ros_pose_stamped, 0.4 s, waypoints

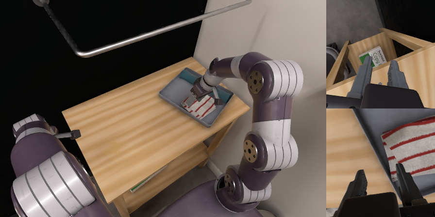R 431 -333 111, 21 11 -97, 0 -99 -11, 50. L 522 245 121, 26 3 -97, 85 -49 21, 29. Base. Camera 94 148 785, 45 -40 -80, -58 -81 8
right_pose: {position: {x: 0.4315, y: -0.3333, z: 0.1113}, orientation: {x: -0.993, y: 0.003, z: -0.105, w: 0.055}}
right_gripper: {position: 0.0504}
left_pose: {position: {x: 0.5215, y: 0.2449, z: 0.1206}, orientation: {x: 0.853, y: 0.505, z: 0.121, w: 0.053}}
left_gripper: {position: 0.0289}
base: {forward: 0.0000, left: 0.0000, turn_left: 0.000}

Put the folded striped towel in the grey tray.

right_pose: {position: {x: 0.4277, y: -0.2401, z: 0.1236}, orientation: {x: -0.997, y: 0.006, z: -0.073, w: 0.013}}
right_gripper: {position: 0.0604}
left_pose: {position: {x: 0.5216, y: 0.2451, z: 0.1204}, orientation: {x: 0.853, y: 0.505, z: 0.120, w: 0.054}}
